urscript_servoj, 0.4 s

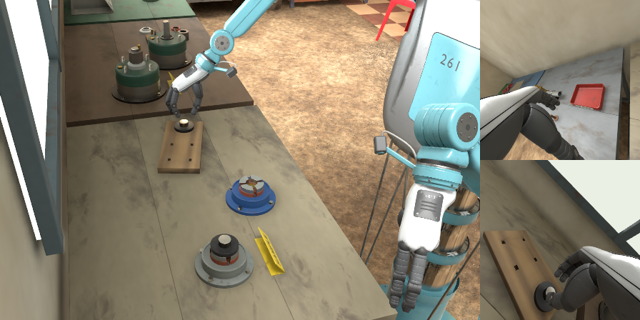R joints 31 83 -74 71 125 -5 -27, 370 -639 79, 5 -2 -100, 97 -25 5, 32, tips 15 24 124, 21 70 125, 4 70 125. L joints 27 3 -27 113 -21 -114 50, 464 166 221, 0 0 -100, -81 -59 0, 96, tips 15 12 123, 21 -106 124, 4 -106 125. Torso joints 416. Base. Camera 958 412 760, -49 -65 -58, -81 58 3
servoj([0.5406, 1.4519, -1.2995, 1.2402, 2.1843, -0.0838, -0.4627]) # right
rq_move(171) # right
set_thumb([0.015, 0.024, 0.124]) # right
set_index([0.021, 0.070, 0.125]) # right
set_middle([0.004, 0.070, 0.125]) # right
servoj([0.4696, 0.0489, -0.4757, 1.9767, -0.3720, -1.9853, 0.8775]) # left
rq_move(0) # left
set_thumb([0.015, 0.012, 0.123]) # left
set_index([0.021, -0.106, 0.124]) # left
set_middle([0.004, -0.106, 0.125]) # left
set_torso([0.416])
set_base([0.000, 0.000, 0.0000])

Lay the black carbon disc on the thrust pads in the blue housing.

servoj([0.6812, 1.4116, -1.4857, 1.1758, 1.9992, -0.0422, -0.1858]) # right
rq_move(170) # right
set_base([0.000, 0.000, -0.0001])
